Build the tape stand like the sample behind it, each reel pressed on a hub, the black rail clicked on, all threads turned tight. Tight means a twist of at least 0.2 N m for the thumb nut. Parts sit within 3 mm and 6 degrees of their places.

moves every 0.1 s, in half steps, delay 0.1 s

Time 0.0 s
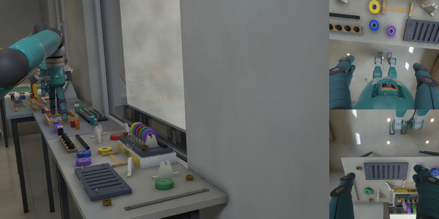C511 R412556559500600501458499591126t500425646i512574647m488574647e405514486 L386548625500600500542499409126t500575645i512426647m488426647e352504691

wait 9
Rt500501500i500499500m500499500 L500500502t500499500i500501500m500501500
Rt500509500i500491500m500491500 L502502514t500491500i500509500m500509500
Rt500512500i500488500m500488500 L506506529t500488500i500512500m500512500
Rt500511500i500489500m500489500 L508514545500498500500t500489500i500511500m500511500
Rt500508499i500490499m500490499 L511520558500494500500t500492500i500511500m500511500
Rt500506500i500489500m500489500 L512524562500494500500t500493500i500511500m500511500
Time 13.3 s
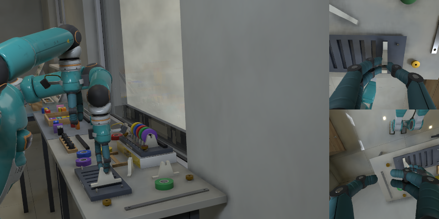C511 R434556517500600501485499599025t500478630i512520630m488520630e407514449 L446602552500600503534502406005t500512645i512489647m488490646e432534623

L502512500
L500510500
L500510500
L500512500
L502512500502500500500
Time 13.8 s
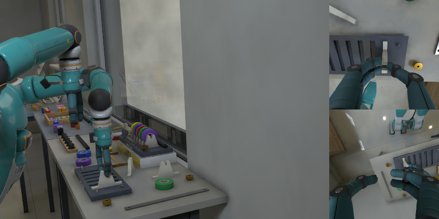C511 R434556517500600501485499599025t500478630i512520630m488520630e407514449 L446605552499600503534503406005t500512645i512489646m488490646e432536623

L500506500
hold
hold
L500500500
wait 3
Lt500483492i500516493m500512495
Lt500493497i500507497m500505498
Lt500501500i500499500m500499500
Lt500502500i500498500m500498500
Lt500503500i500497500m500497500
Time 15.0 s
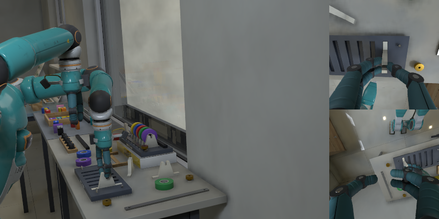C511 R434556517500600501485499599025t500478630i512520630m488520630e407514449 L446606552499600503534504406008t500514645i512488647m488489647e432536623

hold
hold
Li500498500m500498500
Lm500498500
Lm500498500
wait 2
L507484505t500507501i500493500m500493500
L523468513t500508501m500493500
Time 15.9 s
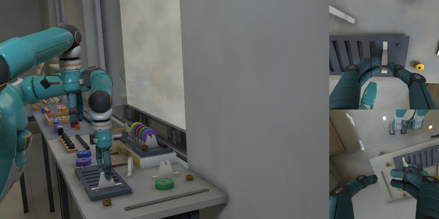C511 R434556517500600501485499599025t500478630i512520630m488520630e407514449 L446605552499600503534504406015t500517645i512484647m488484647e432536623

L555470531498500500500m500494500
L583482547t500503500
L598490555498500500500
L600492555
L600494555498498500500
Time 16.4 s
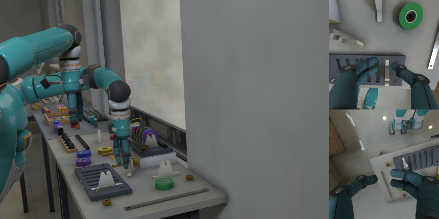C511 R434556517500600501485499599025t500478630i512520630m488520630e407514449 L469599564499600502534502406029t500524646i512477647m488477647e432536628

L598498555
L590502550498498498500
L579506544498500498500
L558508534
L538510521
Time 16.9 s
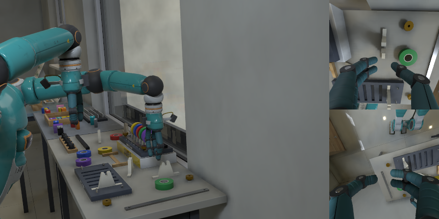C511 R434556517500600501485499599025t500478630i512520630m488520630e407514449 L490599576499600500535500406029t500524646i512477647m488477647e432540622

L519508508
hold
hold
hold
L504506501500498498500t500499500i500501500
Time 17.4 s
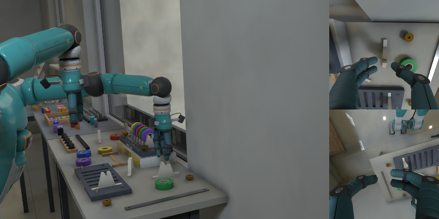C511 R434556517500600501485499599025t500478630i512520630m488520630e407514449 L494601578500600500535500406029t500524646i512477647m488477647e432542620

L506514501t500494498i500505499m500504499
L504524499t500497500i500503500m500503500
L502528498t500492497i500506498m500506498
L500524500500498500500t500501500i500501500m500499500
L500516500t500502501i500499501m500499501
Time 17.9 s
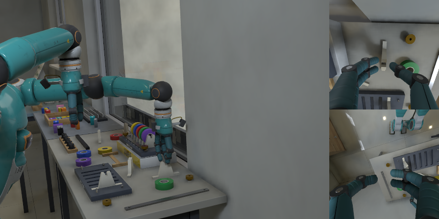C511 R434556517500600501485499599025t500478630i512520630m488520630e407514449 L495606578500600500536500407018t500518644i512482646m488482645e432545619

Li500498501
L500502500
Lt500496500i500504500m500504500
Lt500495500i500505500m500506500
Lt500495500i500505500m500506500
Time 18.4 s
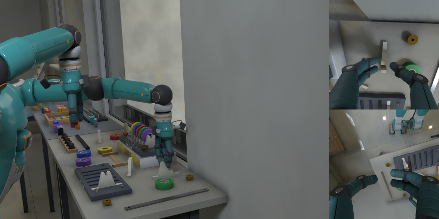C511 R434556517500600501485499599025t500478630i512520630m488520630e407514449 L495607578500600500536500407020t500519645i512482647m488481647e432545619

Lt500495500i500505500m500506500
Lt500495500i500505500m500506500
Lt500495500i500505500m500506500
Lt500499500i500501500m500502500
Lt500492496i500506497m500507497
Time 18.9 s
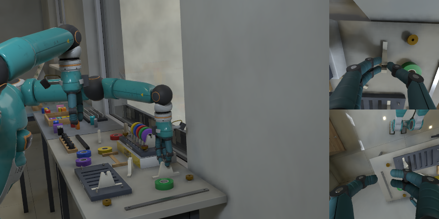C511 R434556517500600501485499599025t500478630i512520630m488520630e407514449 L495607578500600500536500407009t500514646i512488647m488488648e432545619

Lt500484492i500512494m500512494
Lt500479489i500517492m500516492
hold
hold
L490480497
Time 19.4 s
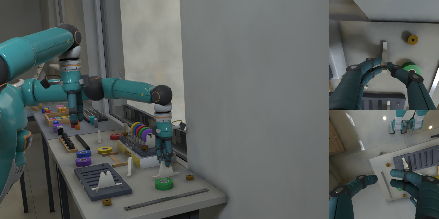C511 R434556517500600501485499599025t500478630i512520630m488520630e407514449 L495607578500600500536500407005t500512645i512488646m488490646e432545619

L477460491
L452448482
L425452474500502500500
L411456469
L406466466502500500500
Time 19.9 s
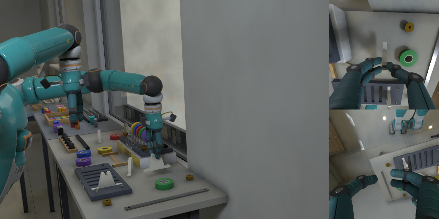C511 R434556517500600501485499599025t500478630i512520630m488520630e407514449 L479595572501600500535500406005t500512645i512488646m488490646e432536631

L404474466e493466523
L402482465e492468513
L402492465500502502500
L404506466
L419520470
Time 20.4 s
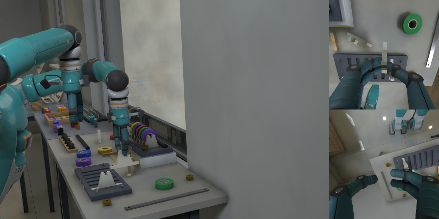C511 R434556517500600501485499599025t500478630i512520630m488520630e407514449 L455592564501600501535501406005t500512645i512488646m488490646e430529634

L436540478502500500500
L463544487
L489536495
L498522500
hold
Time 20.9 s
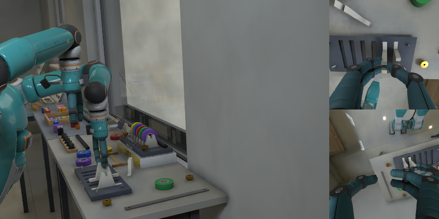C511 R434556517500600501485499599025t500478630i512520630m488520630e407514449 L443601560501600502535502406005t500512645i512488646m488490646e431532632

hold
hold
L502502500500502502500
L502506498502504502500
L500508498504504501500
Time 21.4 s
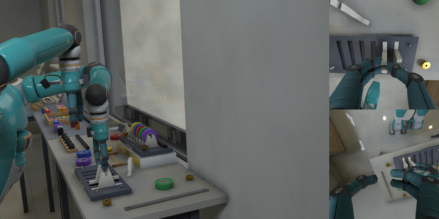C511 R434556517500600501485499599025t500478630i512520630m488520630e407514449 L443602560500600503534502406005t500512645i512488646m488490646e431533632

L500510500
L500510500
L500510500
L498512500
L500516500t500481491i500518492
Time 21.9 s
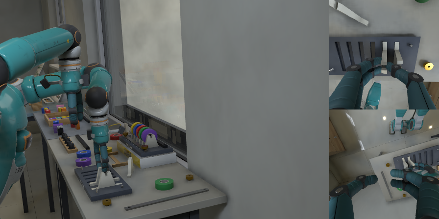C511 R434556517501600501485499599025t500478630i512520630m488520630e407514449 L443604560500600504533503406005t500511644i512488646m488490646e432534631

L500500500
hold
hold
hold
hold
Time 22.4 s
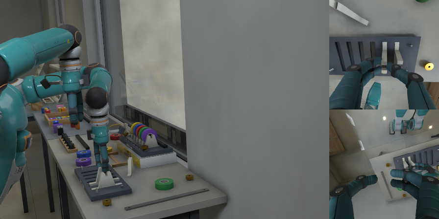C511 R434556517500600501485499599025t500478630i512520630m488520630e407514449 L443604560500600504533504406005t500512645i512488646m488490646e432534631

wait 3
L498502500
L498504498
L498508498
L500510500
L500510500
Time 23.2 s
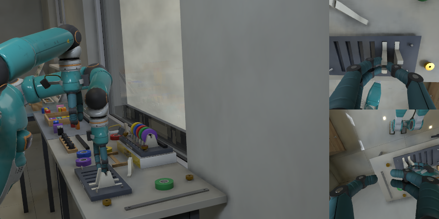C511 R434556517500600501485499599025t500478630i512520630m488520630e407514449 L443605560500600504533504406005t500512645i512488646m488490646e432535631

L500506500
hold
hold
L500500500
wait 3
Lt500485493i500515494m500512496
Lt500494498i500506498m500505499
Lt500501500i500499500m500499500
Lt500502500i500498500m500498500
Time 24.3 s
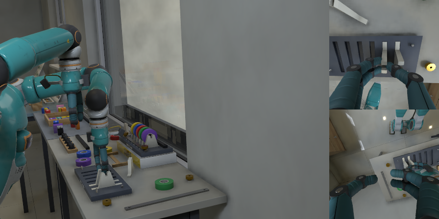C511 R434556517500600501485499599025t500478630i512520630m488520630e407514449 L443605560500600504533504406007t500513645i512488647m488489647e432535631

Lt500503500i500497500m500497500
hold
hold
Lm500498500
hold
Lt500501500
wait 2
L505484507t500507500i500493500m500493500
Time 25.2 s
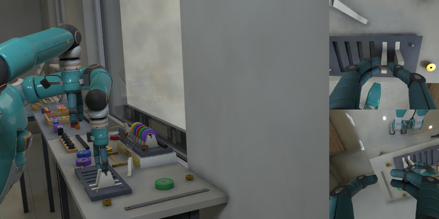C511 R434556517500600501485499599025t500478630i512520630m488520630e407514449 L443606560500600504533504406015t500517645i512485647m488485647e432535631

L510468517500496500500t500507500i500492500
L520470535500476498500t500506500m500494500
L530480552498454498500i500497500
L533490557498440498500
L530494552498436500500
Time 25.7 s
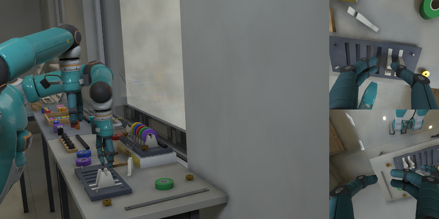C511 R434556517500600501485499599025t500478630i512520630m488520630e407514449 L449599570501600503560502420029t500524645i512477647m488478647e430531640

L526496548498438500500
L526496546498438498500
L528498548500438498500
L528500548500438500500e488490535
L528502548498442500500
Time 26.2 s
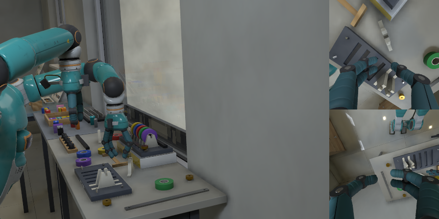C511 R434556517500600501485499599025t500478630i512520630m488520630e407514449 L456599582500600501592501462029t500524645i512477647m488477647e428530651

L526502546498450500500
L521510541500470500500
L516512530500488500500
L510508515
hold
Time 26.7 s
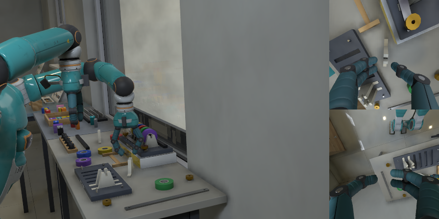C511 R434556517500600501485499599025t500478630i512520630m488520630e407514449 L462600592499600500600501492029t500524645i512477647m488477647e426531657

hold
hold
L500508500t500498499i500502499m500502499
L500516500500500498500t500491498i500507498m500507498
L500526500t500498499i500503499m500503499
L500530500t500491497i500508498m500508498
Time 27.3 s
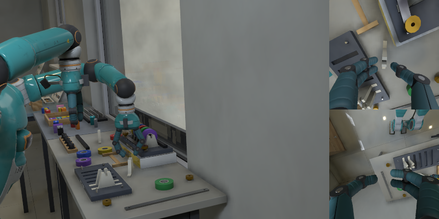C511 R434556517500600501485499599025t500478630i512520630m488520630e407514449 L462603592500600500600500492021t500519644i512481646m488481646e426532657

L500526500t500500501i500501500m500500501
L502516500t500494499i500505499m500505499
Lt500505503i500496502m500496502
L500502500t500505502m500496501
Lt500500501i500501501m500502501
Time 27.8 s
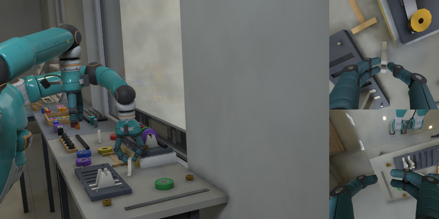C511 R434556517500600501485499599025t500478630i512520630m488520630e407514449 L462608593500600500600500492017t500517645i512483646m488483646e426535657

Lt500496500i500504500
Li500505500
Lt500496500i500505500m500505500
Lt500496500i500505500m500505500
Lt500496500i500505500m500505500
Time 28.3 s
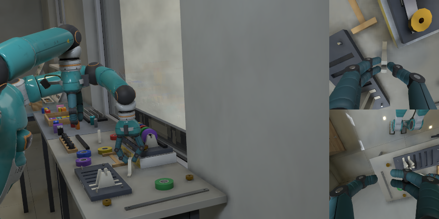C511 R434556517500600501485499599025t500478630i512520630m488520630e407514449 L462608593500600500600500492010t500514645i512487647m488487647e426535657

Lt500499500i500501500m500501500
Lt500492496i500506497m500506497
Lt500484492i500512494m500512494
Lt500480489i500516492m500516492
Lt500481490m500515493
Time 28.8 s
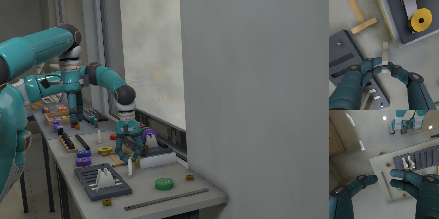C511 R434556517500600501485499599025t500478630i512520630m488520630e407514449 L462608593500600500600500492006t500512644i512489646m488489646e426535657

hold
hold
L495480495500502500500m500515493
L488460486500508500500
L477456475500530500500
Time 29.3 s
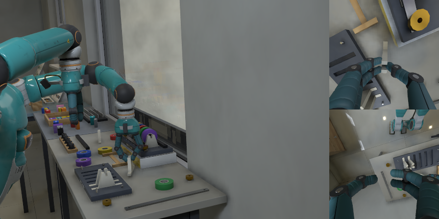C511 R434556517500600501485499599025t500478630i512520630m488520630e407514449 L460602591501600500599499487005t500512644i512489646m488489646e426532656

L466462463502550500500
L463470459502560502500
L465476459502562502500e505486474
L465484459502560502500e505488474
L463488459502560502500e506490472
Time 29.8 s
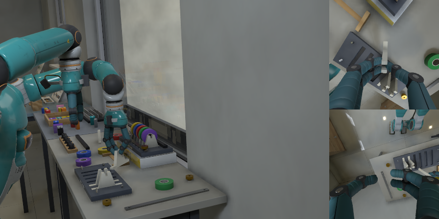C511 R434556517500600501485499599025t500478630i512520630m488520630e407514449 L450596580500600502576501435005t500512644i512489646m488489646e427528650

L461492459500560502500
L461498457500558502500
L461508457500552502500
L465520461500542502500
L477528475500524500500
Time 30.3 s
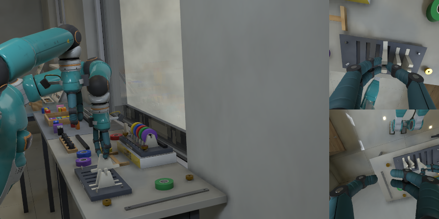C511 R434556517500600501485499599025t500478630i512520630m488520630e407514449 L440598569499600502538502407005t500512644i512489646m488489646e430530642

L489532489
L498522498
hold
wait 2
L500502500
L500506500502500500500
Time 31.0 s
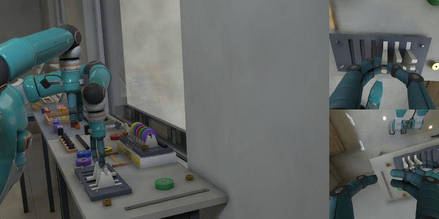C511 R434556517500600501485499599025t500478630i512520630m488520630e407514449 L439602568500600502537502407005t500512644i512489646m488489646e430532640

L500510500502502500500
L500510500
L500510500
L500510500
L500510500
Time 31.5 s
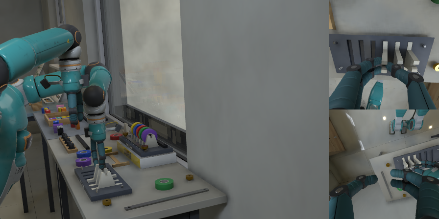C511 R434556517500600501485499599025t500478630i512520630m488520630e407514449 L439604568500600503536503407005t500512644i512489646m488489646e431534639

L500512500
L500508500
L500504500
hold
hold
L500500500
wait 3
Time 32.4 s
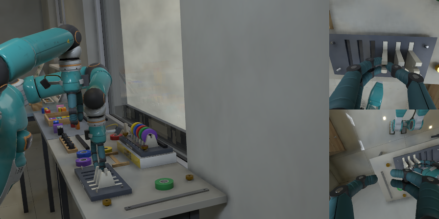C511 R434556517500600501485499599025t500478630i512520630m488520630e407514449 L439606568500600503536503407009t500514645i512487646m488488646e431534639

Lt500489495i500510496m500509496
Lt500498499i500502499m500502499
Lt500501500i500499500m500499500
Lt500502500i500498500m500498500
Li500498500
Lm500499500
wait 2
L501478506t500507500i500493500m500493500
L502456518500498500500t500508501i500492500m500491500
L501450557500490500500t500507501i500493500
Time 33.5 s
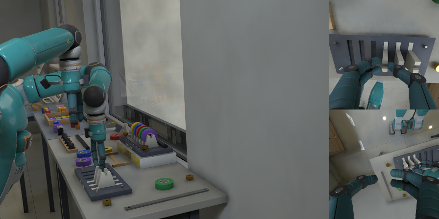C511 R434556517500600501485499599025t500478630i512520630m488520630e407514449 L440601570500600503537503407020t500520645i512481646m488482646e430532642

L500458595500480500500t500504500i500496500m500495500
L504470615500474500500t500502500
L503480619500472500500e450484607
L503484619500472500500e443488602
L501488619502470500500t500501500e435490597
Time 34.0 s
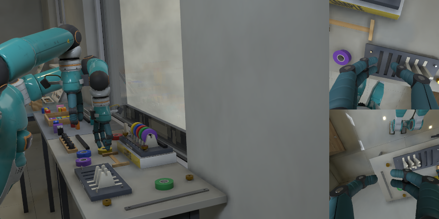C511 R434556517500600501485499599025t500478630i512520630m488520630e407514449 L440593603500600502560502420028t500523645i512478646m488477646e418527669

L501492621502468500500
L503494621500466500500
L503494619500466498500
L503496621500464498500
L503498619500464500500e418498556
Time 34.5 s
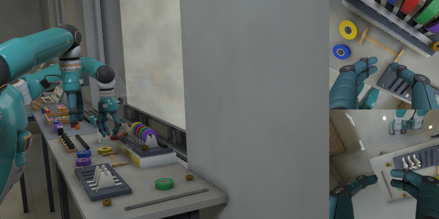C511 R434556517500600501485499599025t500478630i512520630m488520630e407514449 L441591633500600502581501441029t500524645i512478646m488477646e397527692

L503498619500464500500e424500545
L501498619502464500500e429502537
L503502621502464500500e434502530
L503502621500464500500
L503502619500464498500
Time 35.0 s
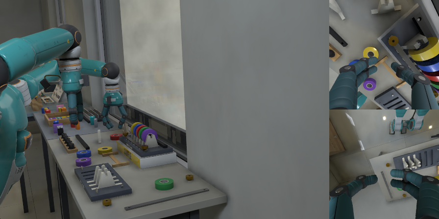C511 R434556517500600501485499599025t500478630i512520630m488520630e407515449 L442591670499600501597501476029t500524645i512478646m488477646e377528702

L501504619500464498500
L501504619500464500500
L503504619502466500500
L503506619502468500500
L501508617500468500500
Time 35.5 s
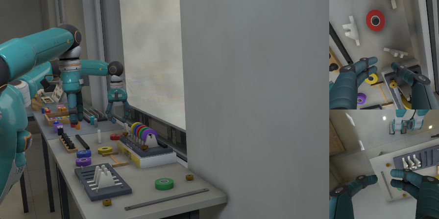C511 R434556517500600501485499599025t500478630i512520630m488520630e407514449 L443592700499600500600500505029t500524645i512478646m488477646e369530705

L503510619500468498500
L503512617502470498500e516506498
L502514615502472500500e531504494
L503516605500476500500
L504520593500482498500
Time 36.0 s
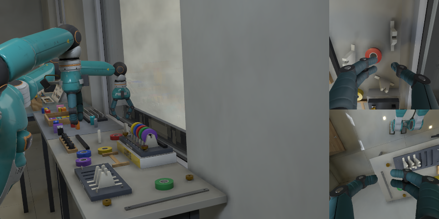C511 R434556517500600501485499599025t500478630i512520630m488520630e407515449 L444596732500600499595500533029t500524645i512478646m488477646e375532704

L501522569502488500500
L501520542502494500500
L501512520
hold
L500500500
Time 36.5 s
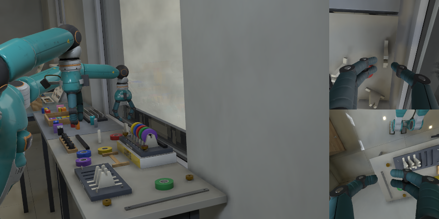C511 R434556517500600501485499599025t500478630i512520630m488520630e407514449 L444600743500600500593500538029t500524645i512478646m488477646e382536702

hold
L500502500t500497500i500502500m500503500
L502508500t500496499i500503499m500503499
L504516502t500498500i500502500m500502500
L506528503t500495499i500504499m500504499
L506534501500498500500t500488496i500509497m500509497
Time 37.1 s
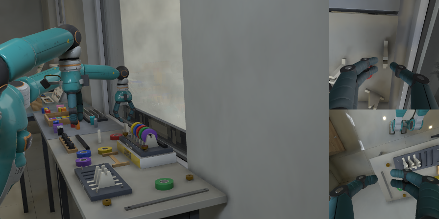C511 R434556517500600501485499599025t500478630i512520630m488520630e407514449 L445602743500600500593500538024t500521645i512480646m488480646e383538702

L502528500t500498500i500501500m500501500
L500516500t500504502i500497502m500497502
L500508500i500495502
hold
Lm500499500
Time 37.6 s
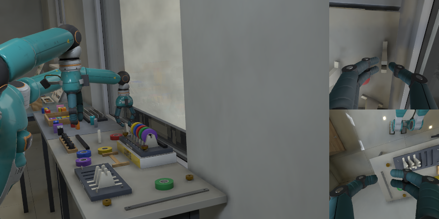C511 R434556517500600501485499599025t500478630i512520630m488520630e407514449 L445608743500600500592500539022t500520645i512481646m488480647e384540702

Lt500496500i500504500m500505500
Lt500495500
Lt500495500i500505500m500505500
Lt500495500i500505500m500506500
Lt500495500i500505500m500506500
